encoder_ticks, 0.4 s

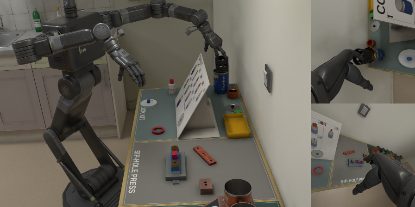R joints 112 56 -100 99 -102 69 -135, 538 -283 334, 0 1 -100, 100 0 0, 96, tips 15 -12 123, 21 106 124, 4 106 125, -13 107 122, -28 104 102. L joints 98 54 -102 71 80 -64 -6, 576 436 211, -15 39 -91, -91 30 28, 96, tips 13 10 124, 23 -84 127, 0 -131 118, -10 -40 66, -21 -39 59. Torso joints 387. Base. Camera 1418 -1454 925, -50 75 -43, 85 52 -8
3327,2690,908,3169,889,2832,515,96,15,-12,123,21,106,124,4,106,125,-13,107,122,-28,104,102,3161,2657,885,2861,2957,1319,1985,96,13,10,124,23,-84,127,0,-131,118,-10,-40,66,-21,-39,59,387,0,0,2048

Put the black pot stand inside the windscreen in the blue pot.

3327,2690,908,3168,889,2832,515,96,15,-12,123,21,106,124,4,106,125,-13,107,122,-28,104,102,3112,2665,884,2872,2924,1380,2012,96,13,10,124,23,-66,125,8,-147,106,-10,-40,66,-21,-39,60,387,0,0,2048
